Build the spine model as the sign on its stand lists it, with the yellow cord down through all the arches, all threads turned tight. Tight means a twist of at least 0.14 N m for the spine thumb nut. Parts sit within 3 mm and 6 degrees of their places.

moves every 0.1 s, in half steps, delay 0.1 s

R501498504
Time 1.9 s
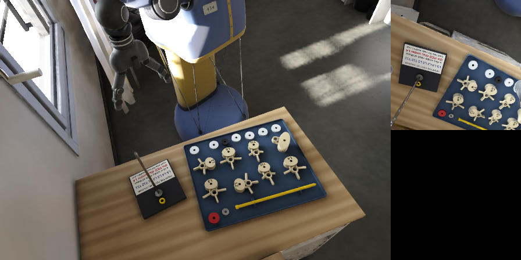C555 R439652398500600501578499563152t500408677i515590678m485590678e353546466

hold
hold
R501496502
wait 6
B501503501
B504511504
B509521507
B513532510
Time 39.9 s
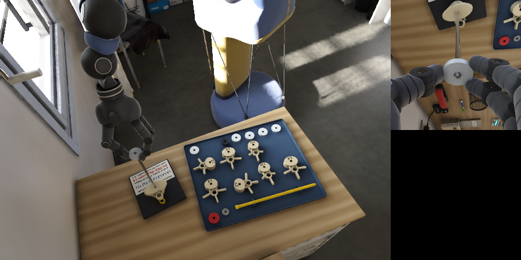C555 R438658343505594466599499511026t500475676i515525678m485523678e419565484

Rt500511497i500489497m500492498
Rt500513496i500488497m500491498
Rt500509497i500491498m500494498
R501498502
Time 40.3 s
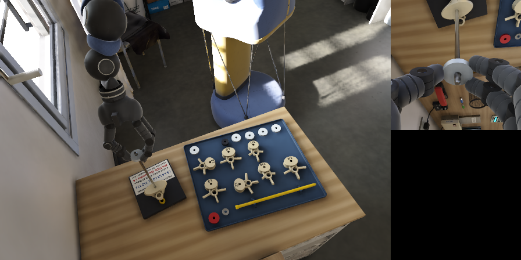C555 R439660344506593464599498511026t500475676i515525678m485523678e417566485

R501502502
R501520502504500501500
R502542499509500502500
R502570499t500510497m500493498
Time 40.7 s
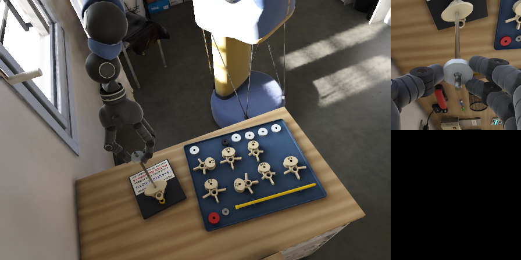C555 R439665343505594467599498511026t500475676i515525678m485523678e418568482

R502588499t500509497i500491497
R499594502m500494498
R501594502t500510497i500490497m500493498
R501594502t500511496
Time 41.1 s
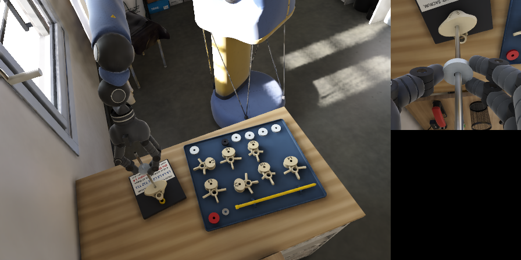C555 R438686343505595468599498511026t500475676i515525678m485523678e414577478

R501594502i500489496m500492497
R501586502t500512496i500488496m500491497
R501574502t500512496
R501552502t500513495i500487496m500490497
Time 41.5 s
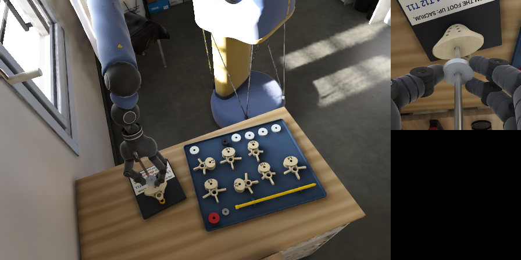C555 R439706343505595468599498511026t500475676i515525678m485523677e412585473

R501530502
R501512502
hold
hold
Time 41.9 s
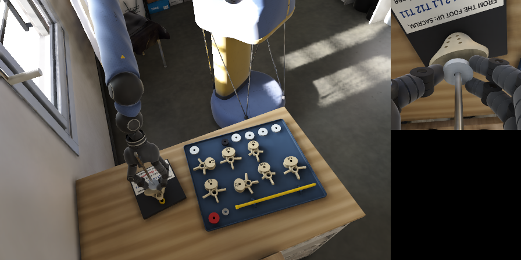C555 R439710343505595468599498511026t500476676i515525678m485523677e412586472

hold
hold
R500494500
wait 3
Rt500507498i500493498m500495499
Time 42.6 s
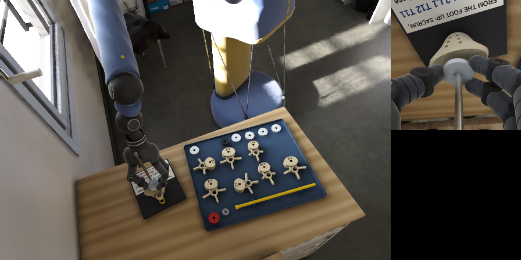C555 R439710343505595468599498511026t500476676i515525678m485523677e412586472

Rt500499500i500499500m500499500
Rt500498500i500501500m500501500
Rt500497500i500503500m500503500
hold
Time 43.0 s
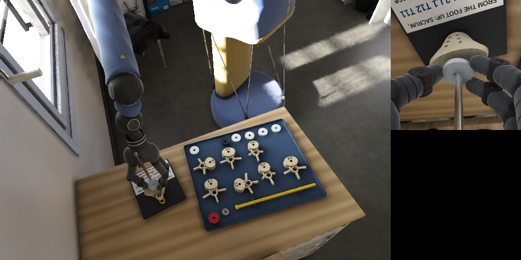C555 R438710343505595468599498511030t500473676i515527678m485525678e412586472

hold
hold
hold
R500494515t500492500i500507500m500508500
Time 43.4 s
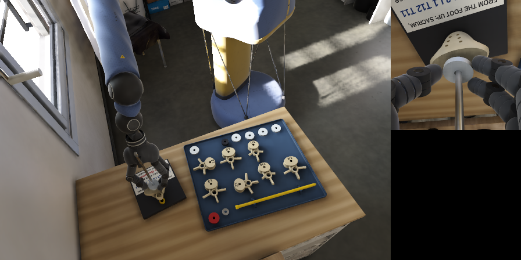C555 R438710343505595468599498511033t500472676i515529678m485527678e412586472

R498488536t500488500i500511500m500512500
R496480561m500511500
R497474586t500494500
R518482588m500503500
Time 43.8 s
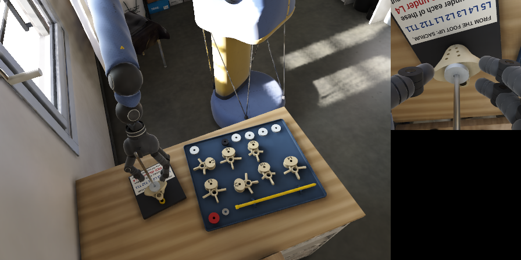C555 R438707356505594467599499511056t500460676i515539678m485538678e409581483

R557496569500498500500
R593512551
R616520543502496499500
R626524542500496500500
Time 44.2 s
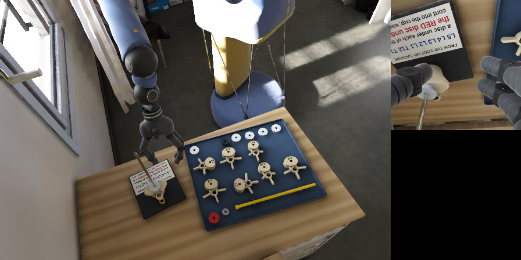C555 R456709368505594467599499512057t500460676i515539678m485539678e409579487

R630522543500496500500
R630522543500496500500
R628522543500496500500
R621520541500496500500e515536434
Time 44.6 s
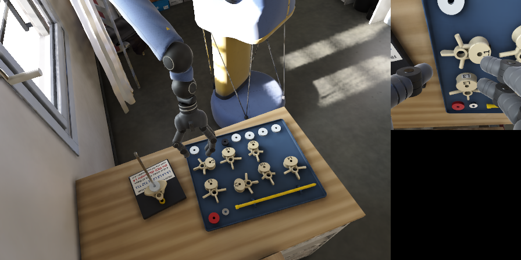C555 R484714378505594467599500515057t500460676i515539678m485539678e412583477

R610518536500496500500
R589514529
R562510522500498500500
R535504513
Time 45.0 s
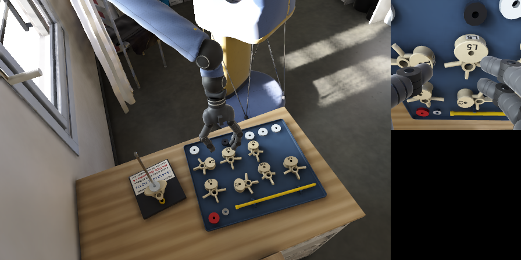C555 R503718384505594466599500517057t500460676i515539678m485539678e415589464

R514500506
hold
hold
hold
R501510502
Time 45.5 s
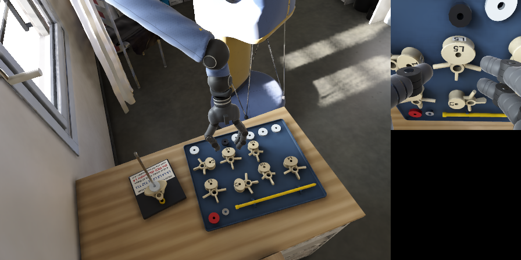C555 R505718384506594467599500517057t500460676i515539678m485539678e416590463

R501524502500498500500
R500536500
R500542500500498500500
R501536502
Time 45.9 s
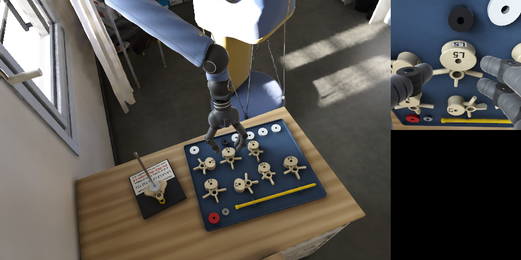C555 R505725384506594467598500518057t500460676i515539678m485539678e416593460

R499522504
R501508504
hold
hold
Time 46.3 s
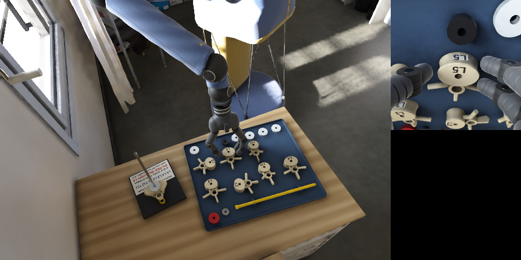C555 R505730384506594467598500519057t500460676i515539678m485539678e417594458

Rt500504500i500495500m500495500
hold
Rt500504500i500495500m500495500
Rt500504500i500494500m500495500
